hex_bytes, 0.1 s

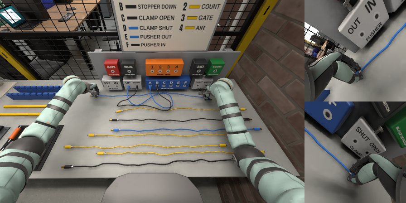R 335 539 458, 5 100 -1, 27 0 96, 9, tips 13 27 105, 20 49 105, 6 49 106. L -355 539 479, -5 100 0, 1 0 -100, 9, tips 13 -27 105, 20 -47 106, 6 -49 106. Base. Head 0 45. Camera 552, 0 78 62, 100 0 0

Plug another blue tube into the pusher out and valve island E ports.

800800800800800800E888008008008007ED7FC800800800800800800800800800FFF8007DD8008008008008068177FD800800800800800
